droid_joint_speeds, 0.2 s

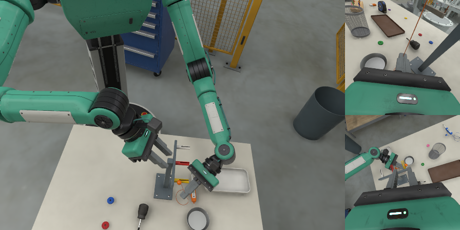R joints 73 29 -68 91 -110 62 8, 719 -23 1177, 41 51 -75, 77 -64 -2, 28. L joints 41 9 -26 48 90 -60 97, 762 50 923, 28 -88 -40, -95 -30 0, 0. Torso joints 796. Base. Camera 975 -173 1752, -53 31 -79, 41 91 9

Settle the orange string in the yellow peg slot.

[0.00, 0.00, 0.00, 0.00, 0.00, 0.00, 0.00, 0.75, 0.05, 0.00, 0.02, -0.09, 0.02, -0.04, -0.06, 1.00, 0.000, 0.000, 0.000, 0.00]
